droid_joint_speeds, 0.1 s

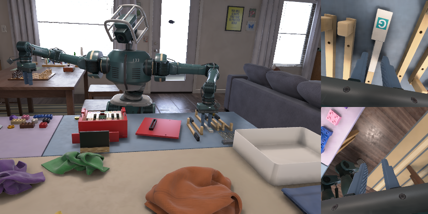R joints 81 116 -65 107 -81 105 19, 217 -569 176, -1 0 -100, -43 -90 0, 28. L joints 89 95 -100 109 -94 80 26, 336 487 17, 1 0 -100, 21 -98 0, 27. Torso joints 265. Base. Camera 1622 259 507, -95 -2 -30, -4 100 4

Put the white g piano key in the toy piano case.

[0.00, 0.00, 0.00, 0.00, 0.00, 0.00, 0.00, 0.74, -0.01, 0.00, -0.01, 0.00, -0.01, -0.01, 0.00, 1.00, 0.000, 0.000, 0.000, 0.00]
